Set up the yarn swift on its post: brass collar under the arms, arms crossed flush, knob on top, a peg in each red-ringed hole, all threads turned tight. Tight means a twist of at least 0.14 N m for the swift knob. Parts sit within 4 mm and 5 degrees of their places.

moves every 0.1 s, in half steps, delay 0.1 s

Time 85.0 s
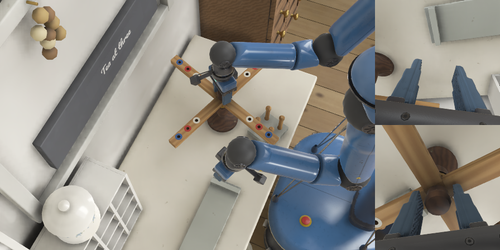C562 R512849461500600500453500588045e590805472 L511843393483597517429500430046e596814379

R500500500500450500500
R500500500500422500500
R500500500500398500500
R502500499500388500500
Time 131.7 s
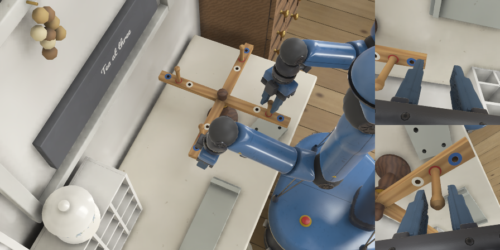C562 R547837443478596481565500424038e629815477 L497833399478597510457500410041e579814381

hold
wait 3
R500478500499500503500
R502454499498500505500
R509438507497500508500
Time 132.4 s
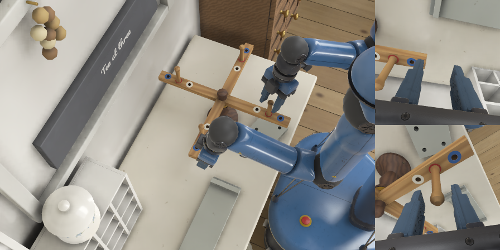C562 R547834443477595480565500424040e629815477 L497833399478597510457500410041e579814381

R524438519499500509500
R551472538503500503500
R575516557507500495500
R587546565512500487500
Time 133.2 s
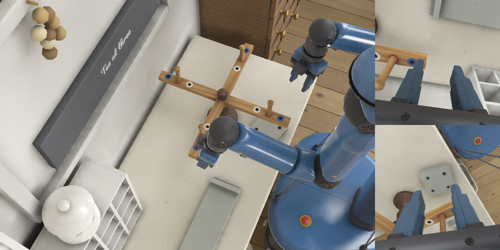C562 R574838464487599490566501425040e652812481 L497833399478597510457500410041e579814381

R541530529506500493500
R521514516503500497500
R506504504
hold
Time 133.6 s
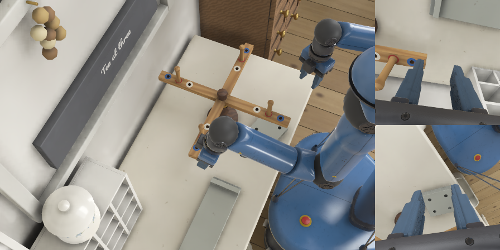C562 R582844469492599493566500425040e662809480 L497833399477597510457500410041e579814381

hold
hold
hold
hold
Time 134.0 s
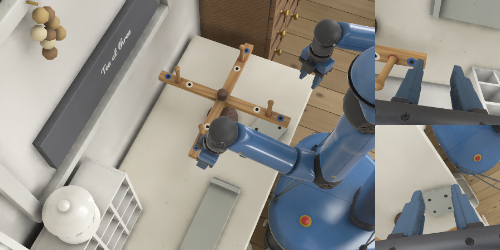C562 R581844469492599493566500425040e662809480 L497833399478597510457500410041e579814381

hold
hold
hold
hold
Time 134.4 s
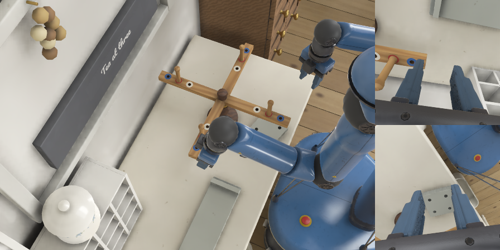C562 R581844469492599493566500425040e662809480 L497833399478597510457500410041e579814381

hold
hold
hold
hold
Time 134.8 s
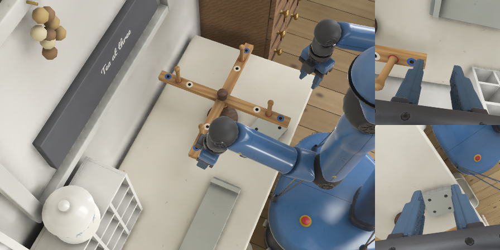C562 R581844469492599493566500425040e662809480 L497833399478597510457500410041e579814381

done
